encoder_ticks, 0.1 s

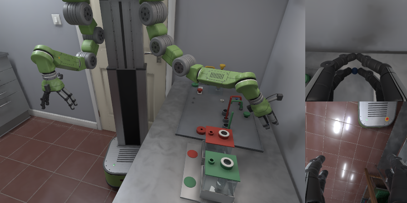R joints 13 -40 73 85 105 164 2, 373 -265 972, 0 0 -100, 0 100 0, 126, tips 18 -74 147, 18 74 147, -18 74 147, -18 -74 147. L joints 47 23 29 45 132 79 -81, 448 748 939, 4 63 -77, 97 -22 -13, 0, tips 19 6 146, 18 -7 146, -18 -17 147, -18 11 147. Torso joints 776. Base. Camera 1124 243 1454, -85 -4 -52, -4 100 -1
2199,1595,2877,3017,3247,3918,2072,126,18,-74,147,18,74,147,-18,74,147,-18,-74,147,2588,2315,2377,2555,3548,2943,1126,0,19,6,146,18,-7,146,-18,-17,147,-18,11,147,776,0,0,2048

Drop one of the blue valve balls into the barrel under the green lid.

2199,1594,2877,3018,3247,3918,2072,126,18,-74,147,18,74,147,-18,74,147,-18,-74,147,2530,2342,2389,2541,3507,2991,1135,0,19,4,145,18,-3,144,-18,-9,144,-18,5,144,776,0,0,2048
